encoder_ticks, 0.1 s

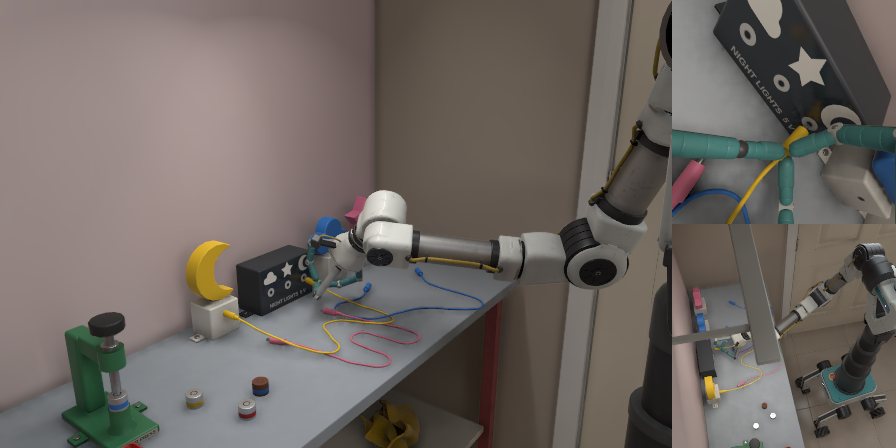R joints 17 14 -28 87 -10 -62 105, 709 -233 24, 69 -15 -71, 15 -93 35, 6, tips 0 -6 167, 10 6 166, -7 7 169. Torso joints 472. Base. Camera 36 719 520, 52 -81 -29, -85 -53 -2
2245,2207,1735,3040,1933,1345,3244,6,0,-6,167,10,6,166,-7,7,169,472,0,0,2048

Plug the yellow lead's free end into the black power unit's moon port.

2226,2205,1738,3033,1878,1406,3276,0,0,-2,165,11,7,166,-3,2,165,472,0,0,2048
